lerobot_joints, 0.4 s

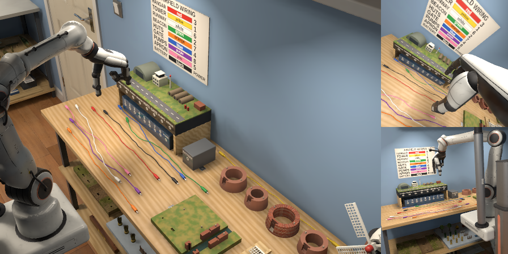R joints -32 -16 109 -40 64 24, 499 257 328, 3 0 -100, 100 -1 3, 74, tips 22 0 177, 22 130 178, 9 62 106, -14 57 94, -30 55 85. Torso joints 447. Base. Camera -132 -1084 1181, 49 65 -59, 80 -60 0
{"j1.pos": -32.1, "j2.pos": -16.1, "j3.pos": 109.0, "j4.pos": -39.8, "j5.pos": 63.9, "j6.pos": 23.7, "grip.pos": 55, "thumb_x.pos": 21.7, "thumb_y.pos": 0.2, "thumb_z.pos": 176.7, "index_x.pos": 21.8, "index_y.pos": 129.7, "index_z.pos": 178.2, "middle_x.pos": 9.0, "middle_y.pos": 61.9, "middle_z.pos": 105.9, "ring_x.pos": -14.2, "ring_y.pos": 56.9, "ring_z.pos": 93.9, "little_x.pos": -30.3, "little_y.pos": 55.4, "little_z.pos": 84.6, "t1.pos": 447.4, "forward.pos": 0.0, "left.pos": 0.0, "turn_left.pos": 0.0}

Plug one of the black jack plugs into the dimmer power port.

{"j1.pos": -32.1, "j2.pos": -16.3, "j3.pos": 109.2, "j4.pos": -39.7, "j5.pos": 63.7, "j6.pos": 23.7, "grip.pos": 35, "thumb_x.pos": 21.7, "thumb_y.pos": 18.6, "thumb_z.pos": 176.6, "index_x.pos": 21.8, "index_y.pos": 109.1, "index_z.pos": 171.2, "middle_x.pos": 9.2, "middle_y.pos": 61.9, "middle_z.pos": 105.8, "ring_x.pos": -13.7, "ring_y.pos": 57.2, "ring_z.pos": 93.7, "little_x.pos": -29.9, "little_y.pos": 55.4, "little_z.pos": 84.3, "t1.pos": 447.4, "forward.pos": 0.0, "left.pos": 0.0, "turn_left.pos": 0.0}
